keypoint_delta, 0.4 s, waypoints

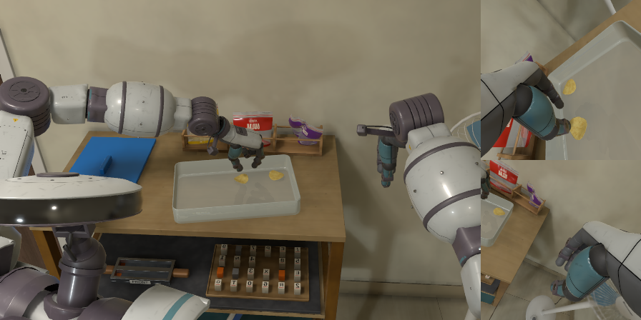R 319 719 945, 0 100 0, 18 0 98, 31, tips 22 32 153, 30 84 155, 6 83 154. L -14 887 1230, -1 97 25, -96 6 -26, 13, tips 21 -35 154, 23 -81 155, 9 -54 92. Camera 947, -2 58 82, 100 4 0

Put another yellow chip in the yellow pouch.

R500500501499500495501500504t500500500i500500500m500500500 L507499504460495480462503499t500500500i499500500m500500500
